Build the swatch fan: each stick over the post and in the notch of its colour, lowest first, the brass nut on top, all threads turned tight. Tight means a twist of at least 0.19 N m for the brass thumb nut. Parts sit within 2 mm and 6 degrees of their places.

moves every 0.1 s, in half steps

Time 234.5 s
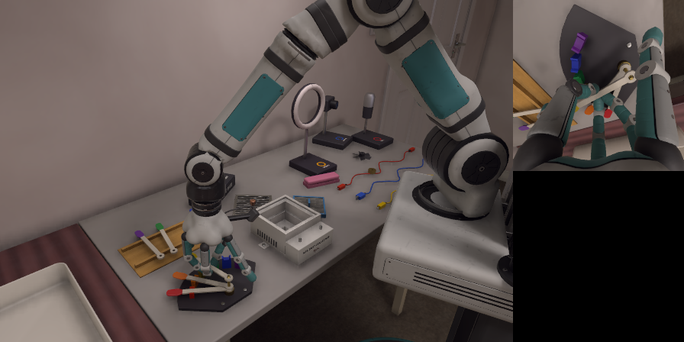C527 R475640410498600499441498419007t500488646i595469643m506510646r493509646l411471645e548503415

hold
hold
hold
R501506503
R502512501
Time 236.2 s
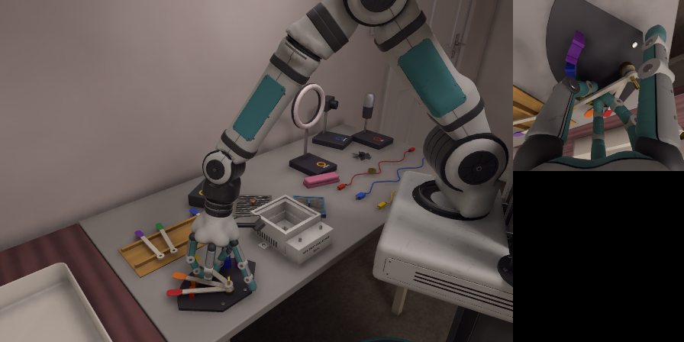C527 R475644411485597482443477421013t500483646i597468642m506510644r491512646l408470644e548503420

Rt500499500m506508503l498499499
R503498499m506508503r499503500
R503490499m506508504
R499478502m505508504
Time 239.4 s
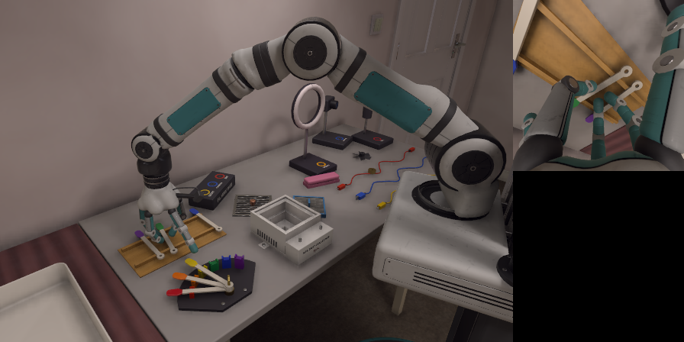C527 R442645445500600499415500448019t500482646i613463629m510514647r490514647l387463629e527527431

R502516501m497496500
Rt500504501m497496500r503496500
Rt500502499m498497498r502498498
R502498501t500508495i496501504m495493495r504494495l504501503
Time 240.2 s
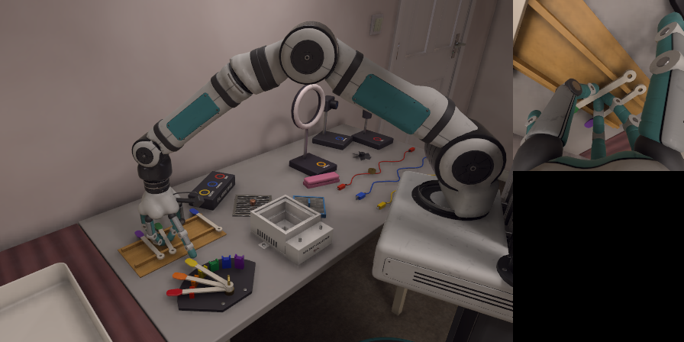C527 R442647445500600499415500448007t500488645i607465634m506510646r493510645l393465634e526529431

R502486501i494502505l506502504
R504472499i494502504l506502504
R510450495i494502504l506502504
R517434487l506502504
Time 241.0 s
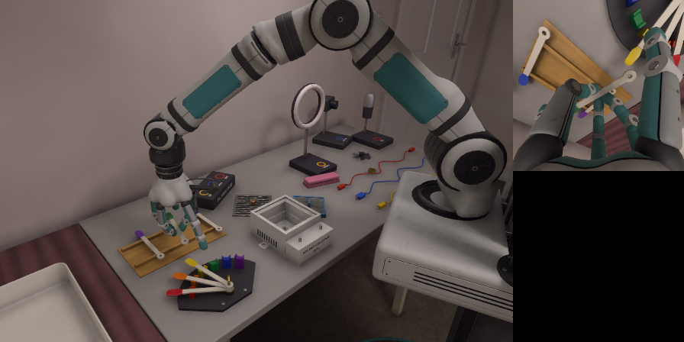C527 R455632434500600500414500448007t500488645i595469643m506509646r494509645l408470644e538511425

R585492432
R583492434i497501501
R576492440t500514491i499500500
R565494449
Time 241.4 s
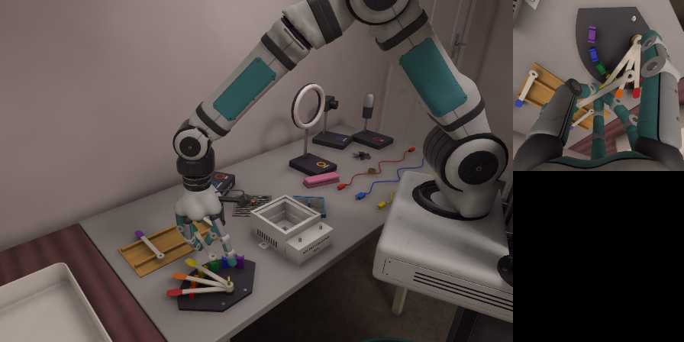C527 R472631420500600500414500448007t500488645i591470644m507509646r494509645l411471645e550502419

R546496465i498501501
R528498480
R513498492
hold
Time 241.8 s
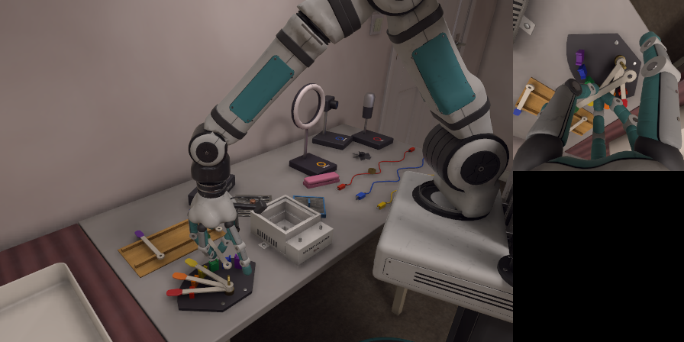C527 R479631414500600500414500448007t500488645i590471645m507509646r494509646l411471645e554499417

hold
R502498501
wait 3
R502508501
R503518499502502501500
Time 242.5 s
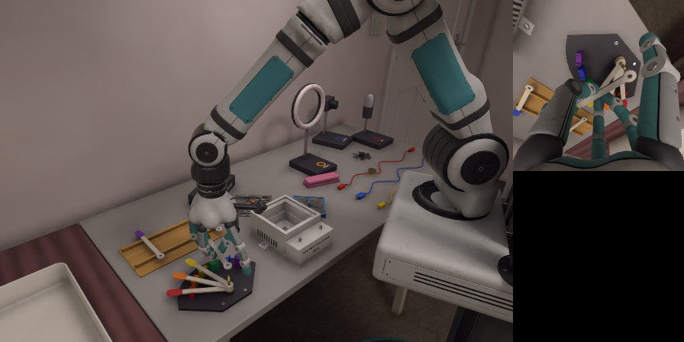C527 R479631414500600500414500448007t500488645i590471645m507509646r494509646l411471645e553499417

R503524499
R502526501
R504524501
R504518501499500502500r505489494
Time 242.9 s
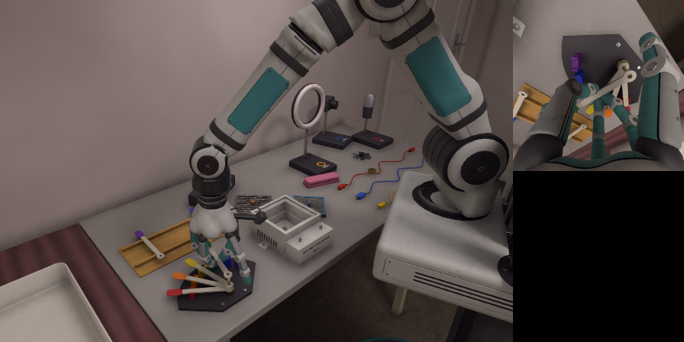C527 R479638414500600500414500449007t500488645i590471645m507509646r494509646l411471645e550501417

R502508501
hold
hold
R502504501
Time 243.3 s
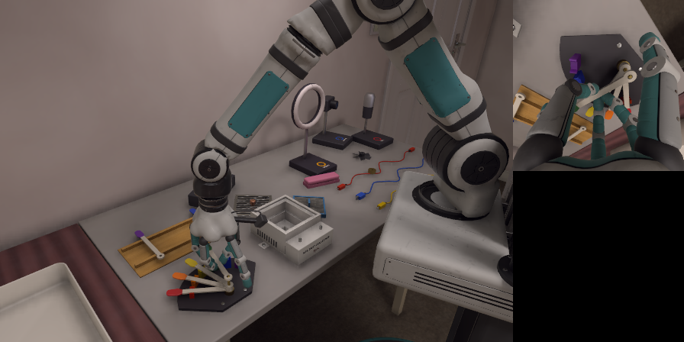C527 R479639414499600500414500449007t500488645i590471645m506509646r493509646l411471645e549502417

R502510501499500502500
R504512501495500509500
R504510501490500518500
R506506502488500521500
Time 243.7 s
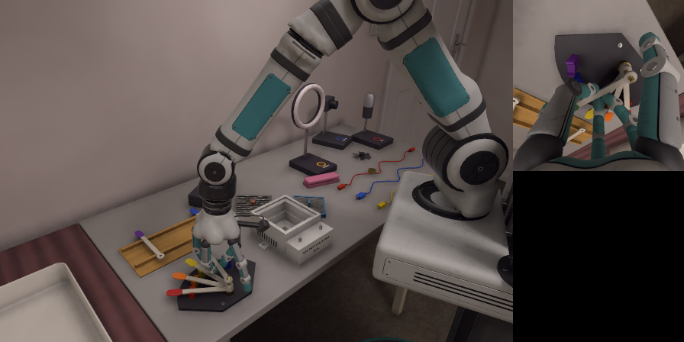C527 R479642414495600498414494449007t500488645i590471645m507509646r493509646l411471645e550502418

R505506504489500519500t500511494m496491495r504492495
R503504503491500514500t500504498m499497498r501497498
R504504501495500509500t500499500m500501500r500501500
Rm501501500
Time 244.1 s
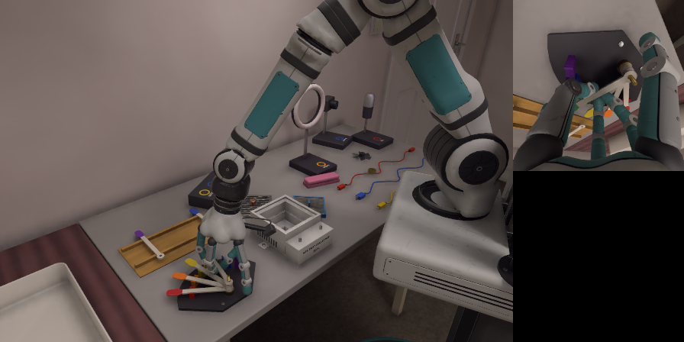C527 R479643414482598490416479450009t500486646i590471645m507509645r493509646l411471645e552500419

Rt500500499m501502500r500501500
Rt500500499r500501500
Rt500498499m503504501r498503500
R502500501t500497500m504505502
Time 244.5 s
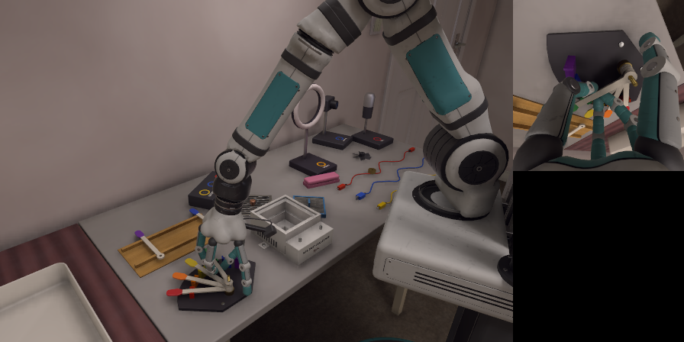C527 R479643414482598490416479450011t500485646i590471645m507510644r492511646l411471645e552500419

Rt500497500m504506502
Rt500499500m504506502
Rt500501500m505506503
Rm505506503
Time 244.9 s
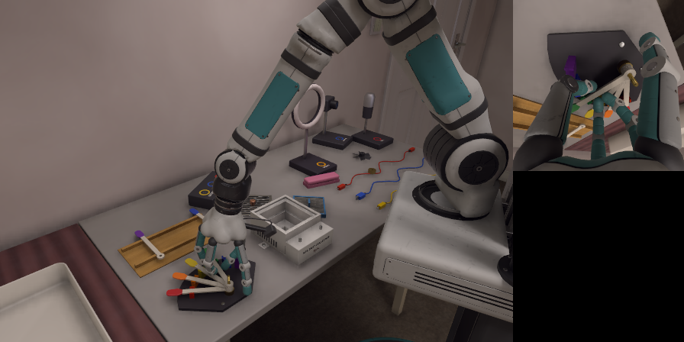C527 R479643414482598490416479450016t500482645i590471645m508511644r491513646l411471645e552500420

Rm505506504r500501500
R503494499
R502484501m505507504
R499470510502498501500m505506504
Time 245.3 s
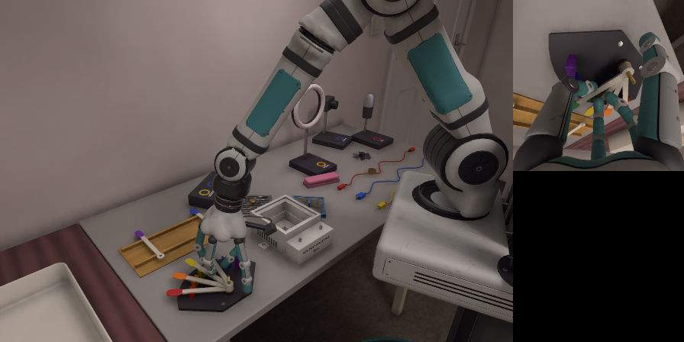C527 R479642414482598490416479450018t500483646i590471645m511515647r491513646l411471645e553499419

R493458525506496500500t500499500i508497496m501502501r499501500l492498496
R487466549512492496500t500497500i513496492m500500499r498503500l487496492
R480482569519486494500t500497501i517494489m499499499l482495489
R475498584518480491500t500497501i515495489r498502501l485495489
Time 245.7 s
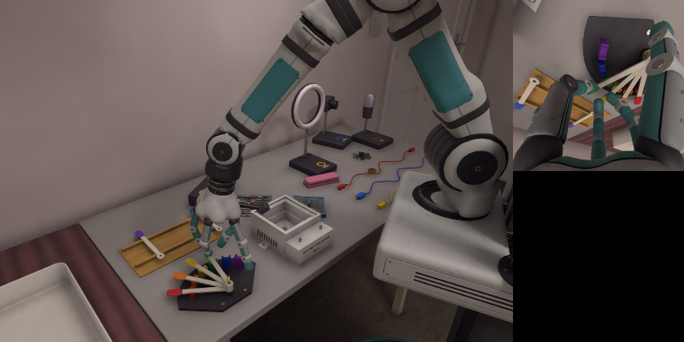C527 R476635424485599497419486443023t500481646i600468639m512517647r489515646l400467639e555498422

R473506590512476489500i511496491l489496491
R474510593506474489500i507498494l496498496
R475508591504474489500l495498495
R475508591503474491500
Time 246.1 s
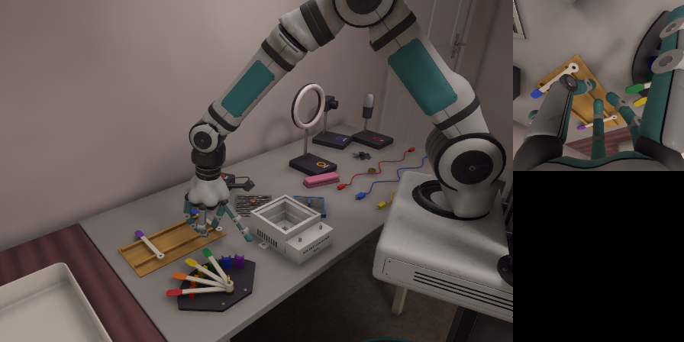C527 R469638447494600501433497426025t500480647i612464630m512517647r488516647l392464634e547504429

R475508589501474490500
R479508579499478491500l497500498
R482506568499484496500
R487504549501492498500l496499496
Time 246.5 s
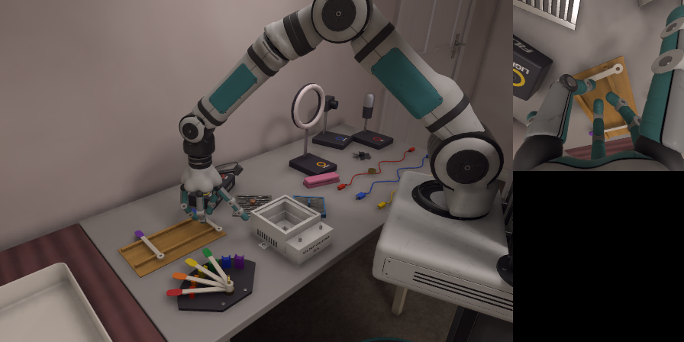C527 R465640463500600500444500417025t500480647i613464629m512517647r488516647l390464632e541512438

R493500532
R497498516
R500498506500500500500
R502498501
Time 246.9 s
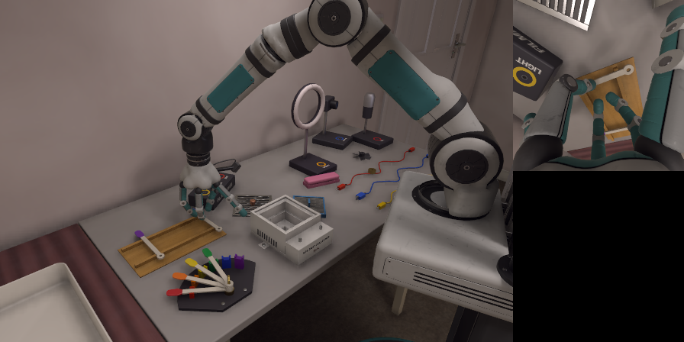C527 R464640466500600500445500417025t500480647i613464629m512517647r488516647l387463629e539514440

hold
hold
R504506499500498500500
R506516500
R508524503499498502500
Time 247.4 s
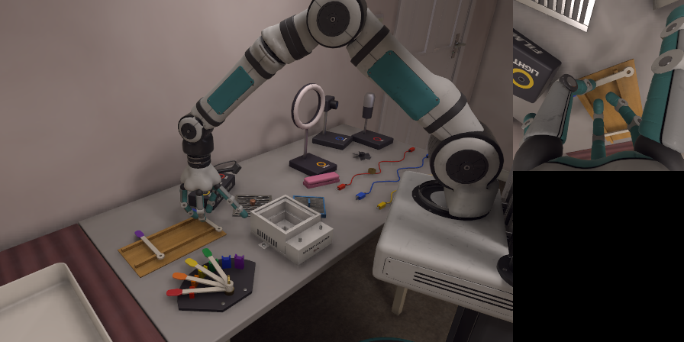C527 R464642466501600500445500416025t500480647i613464629m512517647r488516647l387463629e539515440

R505526504499498502500t500502500m499498500r502498500
R504524501t500505500m497495500r503495500
R502516501
R502506501t500505500m496495499r504495499
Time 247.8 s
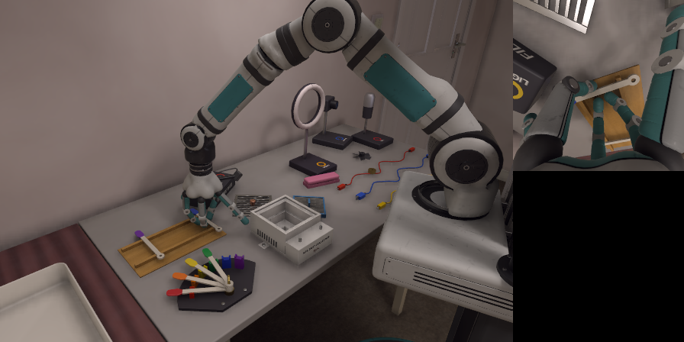C527 R464647466500600500446500416019t500483647i613464629m511515647r490514647l387463629e537517441

Rt500505500m497495499r503496499
Rt500503498m497496498r503497498l500500501
Rt500509494i497501503m495493495r505493495l504501504
Rt500514491i494502505m492489492r508489492l506502505
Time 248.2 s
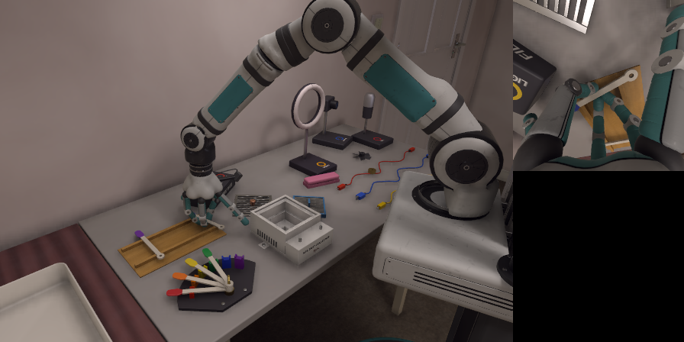C527 R464647466500600500446500416010t500486646i613464629m508511647r493510646l387463629e537517441

Rt500515491m492489492r508489492l507502507
Rt500514492i494502505l507502506
Rt500513492i494502505l505502504
Ri494502505r506489493l505502504
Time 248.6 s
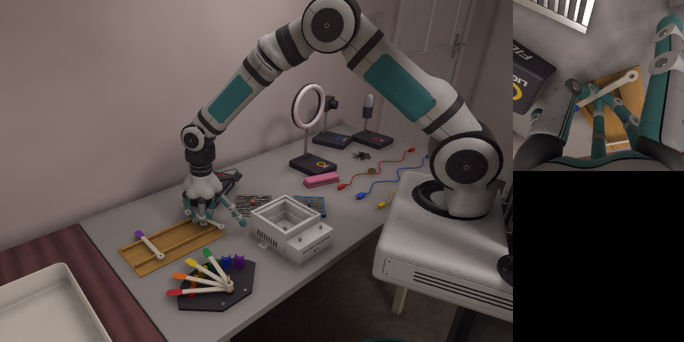C527 R464647466500600500446500416007t500488645i605466636m507510645r494509645l396466637e537517441

R502488501i494502504
R503474499i495502504
R504454495500506500500
R507438487500514500500i496501503m494490493
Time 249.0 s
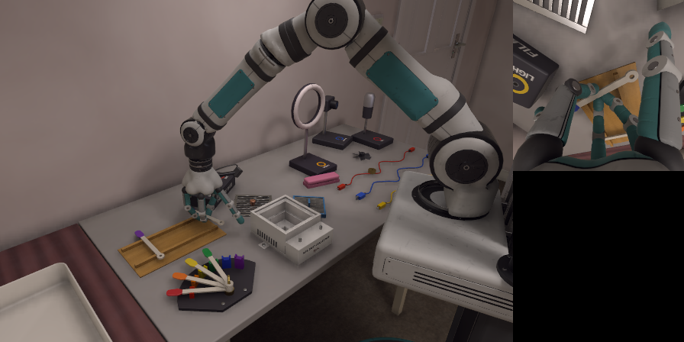C527 R465642466500600500445500417007t500488645i600468640m506510645r493509645l400468640e539514440

R516444467500524500500i499500500
R525460447500532500500
R529476436500536500500
R529488430500536500500
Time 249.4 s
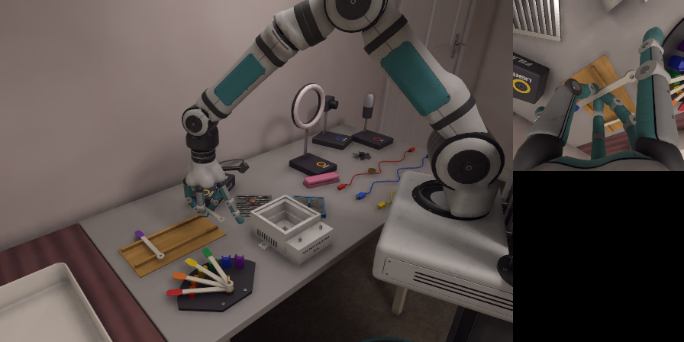C527 R468633457500600500430500428007t500488645i595469643m506510645r493509645l400468640e546506434

R529494430500536500500
R529494430498536499500
R529494430498536499500
R531494430498536499500
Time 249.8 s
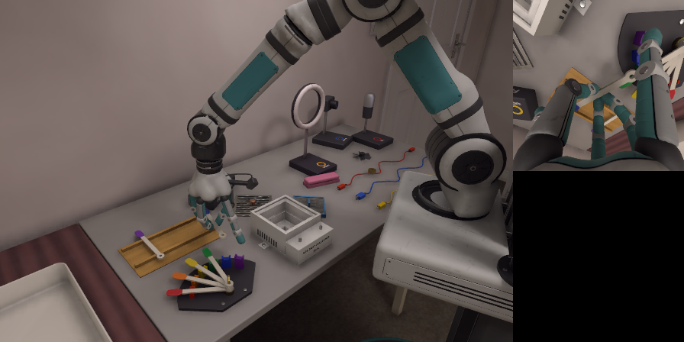C527 R475632439500600500412500453007t500488645i594470644m506510645r493509645l400468640e550502427

R531494430500536500500
R529494430500536500500
R528494432498530499500
R526494437498524499500
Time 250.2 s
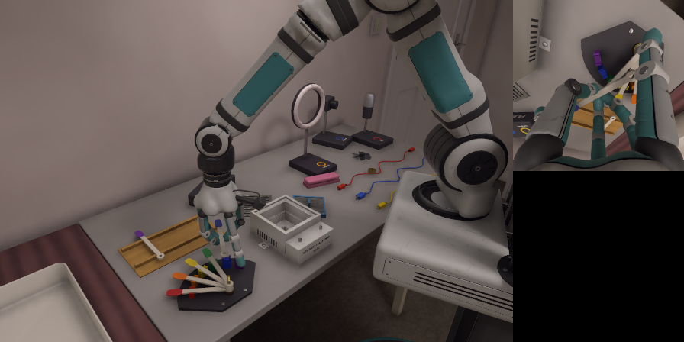C527 R481631424500600500403500478007t500488645i594470644m506510645r493509645l400468640e555498421

R520496454500514500500
R514496471500506500500
R508498488
hold
